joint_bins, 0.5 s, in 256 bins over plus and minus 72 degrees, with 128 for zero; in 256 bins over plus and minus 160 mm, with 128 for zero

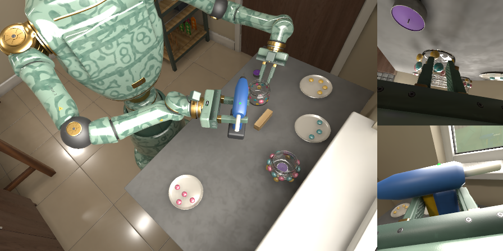R joints 73 7 -95 85 -23 -45 -64, 568 171 1038, 73 69 0, 69 -73 1, 51. L joints 3 44 15 84 -124 101 69, 415 424 843, 31 -64 -71, 90 44 0, 24. Torso joints 341. Base. Camera 852 -113 1625, -50 19 -84, 57 81 -16

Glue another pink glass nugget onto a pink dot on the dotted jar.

132 151 130 153 137 124 123 115 123 139 136 136 137 135 116 55 128 128 128 128
